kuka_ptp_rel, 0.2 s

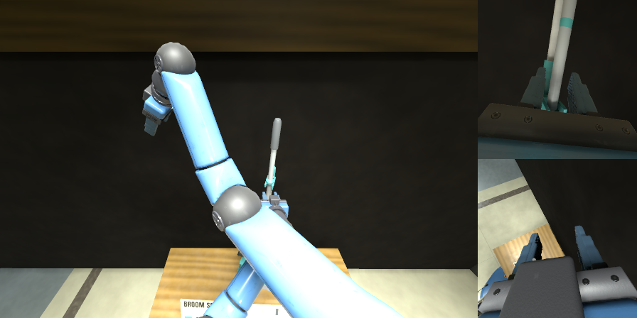R joints -37 81 65 9 -106 -33, 628 242 999, 41 51 -75, 90 -32 28, 54. L joints -42 27 86 -49 -59 46, 666 -126 659, 95 0 -31, 0 100 0, 36. Torso joints 832. Base. Head 0 34. Camera 120 0 1221, 82 0 -57, 0 -100 0

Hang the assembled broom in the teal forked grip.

R: PTP_REL {A1 0.03, A2 0.03, A3 -0.15, A4 0.02, A5 0.09, A6 -0.02}
L: PTP_REL {A1 -2.20, A2 -3.53, A3 5.73, A4 -0.70, A5 -2.96, A6 -0.42}
